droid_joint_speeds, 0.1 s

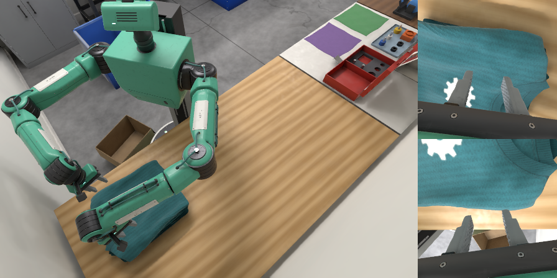R joints 95 22 -91 87 -74 90 5, 590 -31 972, -18 10 -98, 85 -49 -20, 45. L joints 98 21 -98 64 101 -100 -78, 704 168 975, -18 10 -98, 84 -49 -21, 45. Torso joints 579. Base. Camera 755 567 1900, -46 -22 -86, -33 94 -7

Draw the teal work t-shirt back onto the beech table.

[0.01, 0.00, 0.00, 0.03, 0.00, 0.00, 0.02, 0.59, 0.01, 0.02, 0.00, 0.04, 0.00, 0.00, 0.02, 0.59, 0.000, 0.191, -0.037, -0.06]
